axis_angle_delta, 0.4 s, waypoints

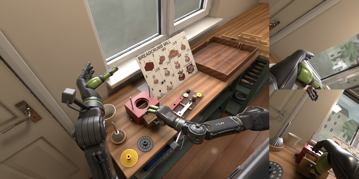R 463 3 72, 69 24 -68, 69 8 72, 48, tips 15 15 124, 24 78 125, 7 79 125, -10 41 65, -22 39 59. L 528 147 416, 50 -86 14, -87 -49 10, 96, tips 15 12 123, 21 -106 124, 4 -106 125, -13 -107 122, -28 -104 102. Base. Camera 109 237 682, 66 -31 -69, -54 -83 -13

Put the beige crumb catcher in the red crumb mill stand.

right position: 3.9 0.3 0.0; rotation: 0.18 -0.93 -0.32 0.3; gripper: 4.8; thumb: 0.0 0.0 0.0; index: 0.0 -0.1 0.0; middle: 0.0 0.0 0.0; ring: 0.0 0.0 0.0; little: 0.0 0.0 0.0
left position: 0.1 0.0 0.0
